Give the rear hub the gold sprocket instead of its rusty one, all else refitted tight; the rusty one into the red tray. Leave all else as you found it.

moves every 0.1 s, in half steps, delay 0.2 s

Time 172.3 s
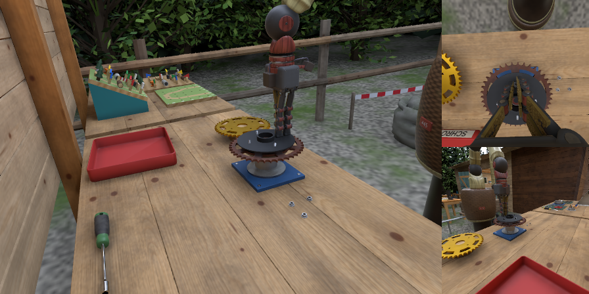C524 R539578443500600500536499407007e609429447

R503534499500462500500
R501534498500426500500
R501534498498402499500
R501534498500404500500
R503534499500436500500
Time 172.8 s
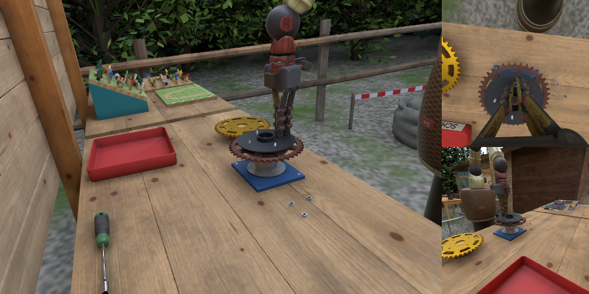C524 R539578443500600499564500423007e607431447

R503534499500472500500
hold
hold
R503516499500456500500
R503500499502414501500
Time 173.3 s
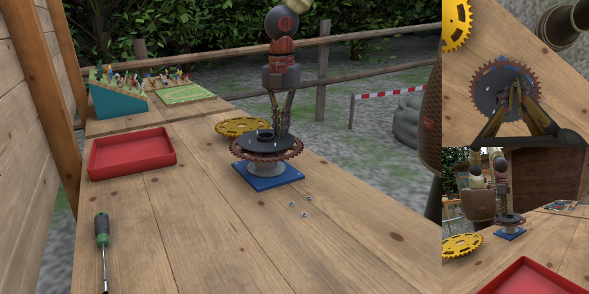C524 R538578443500600499587499451007e607431447

R503496499502390501500
R503496499499388502500
R503496499498386504500
R503496499499386502500
R503496499499388502500
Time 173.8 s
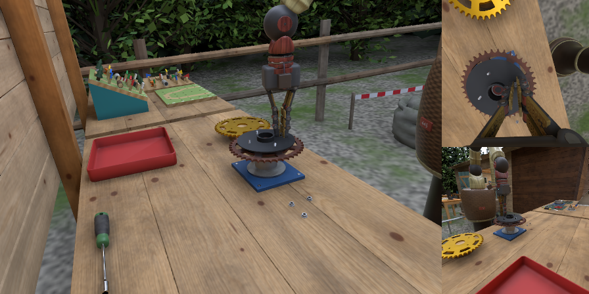C524 R538578443501600499597499524007e608429447

R503496499499388502500
R503496499499388502500
R503496499499394502512
R502496501500432500500
R502496501500472500500
